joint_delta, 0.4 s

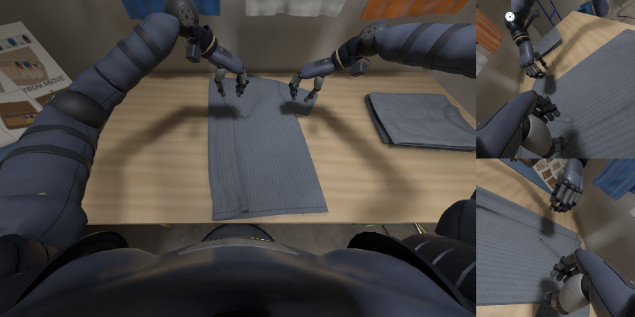R joints 111 47 -124 80 -37 50 120, 595 -226 906, 0 4 -100, 35 94 4, 27, tips 15 25 125, 21 68 126, 4 68 126, -12 68 122, -28 71 110. L joints 78 25 -63 83 91 -78 -28, 566 23 947, 2 3 -100, -14 99 2, 35, tips 15 -22 124, 21 -71 126, 4 -72 125, -12 -72 122, -27 -74 109. Torso joints 597. Base. Head 0 60. Camera 117 0 1291, 50 0 -87, 0 -100 0

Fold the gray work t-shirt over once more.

R441452523333527555447500t500500500i500500500m500500500r500500500l500500500 L494518509530513493507501t500500499i500500500m500499500r499500500l500500500 B500500500
